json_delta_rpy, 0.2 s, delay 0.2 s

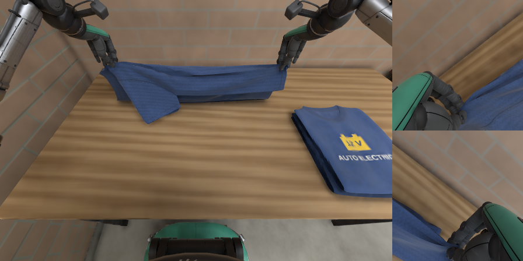R 656 -304 186, -1 1 -100, 100 -1 -1, 0, tips 16 36 125, 22 49 125, 6 48 125, -12 47 122, -27 49 110. L 654 297 188, -1 0 -100, -100 1 1, 0, tips 18 -45 121, 21 -60 126, 5 -57 126, -13 -50 122, -28 -51 109. Base. Head 0 42. Camera 165 0 448, 60 0 -80, 0 -100 0

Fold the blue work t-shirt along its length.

{"right": {"position": {"x": 15.5, "y": 0.1, "z": 12.4}}, "left": {"position": {"x": 15.0, "y": -0.7, "z": 12.4}, "rotation": {"roll": 0.2, "pitch": 0.1, "yaw": 0.0}}}
